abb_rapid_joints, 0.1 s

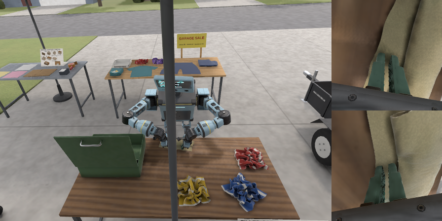R joints 126 35 -105 106 -69 64 -25, 443 -73 18, -23 34 -91, -97 -2 24, 8. L joints 126 29 -105 101 -69 63 -24, 459 44 18, -21 -34 -92, -97 1 22, 8. Torso joints 332. Base. Camera 1729 17 1265, -83 -6 -56, -5 100 -5
T_ROB_R: MoveAbsJ [126.0,34.6,-104.6,106.0,-68.8,63.8,-24.9], vmax, fine, tool0;
T_ROB_R: g_MoveTo 7.8;
T_ROB_L: MoveAbsJ [126.1,29.1,-104.5,101.2,-68.6,63.1,-23.8], vmax, fine, tool0;
T_ROB_L: g_MoveTo 8.3;
Set_torso [331.9];
Set_base [0.0,0.0,0.0];

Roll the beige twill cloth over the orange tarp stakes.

T_ROB_R: MoveAbsJ [126.2,35.3,-105.1,108.3,-70.9,62.2,-23.3], vmax, fine, tool0;
T_ROB_R: g_MoveTo 41.8;
T_ROB_L: MoveAbsJ [126.5,29.7,-105.4,103.9,-71.0,61.4,-21.6], vmax, fine, tool0;
T_ROB_L: g_MoveTo 48.3;
